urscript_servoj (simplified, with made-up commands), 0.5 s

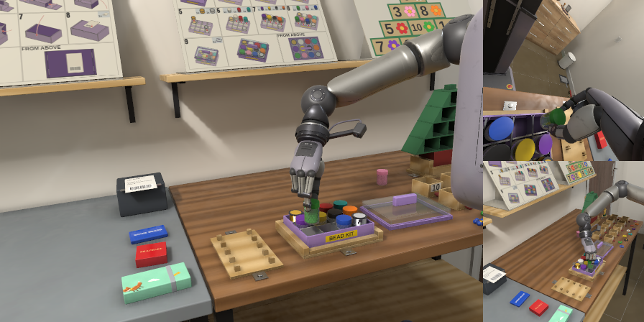R joints 102 37 63 101 -45 -55 -78, 407 -3 96, 0 0 -100, -50 87 0, 15, tips 13 21 104, 13 59 105, 5 38 55, -9 36 48. Torso joints 765. Base. Camera -98 452 367, 83 -50 -26, -53 -84 -7
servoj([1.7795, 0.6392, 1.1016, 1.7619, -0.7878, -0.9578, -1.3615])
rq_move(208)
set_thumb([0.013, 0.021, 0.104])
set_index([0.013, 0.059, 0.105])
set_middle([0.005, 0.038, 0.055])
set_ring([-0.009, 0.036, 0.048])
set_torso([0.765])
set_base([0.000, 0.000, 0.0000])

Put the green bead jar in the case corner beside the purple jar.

servoj([1.7164, 0.6261, 1.0901, 1.7247, -0.7872, -0.9297, -1.4120])
rq_move(254)
set_thumb([0.014, 0.027, 0.103])
set_index([0.014, 0.052, 0.103])
set_base([0.000, 0.000, 0.0002])
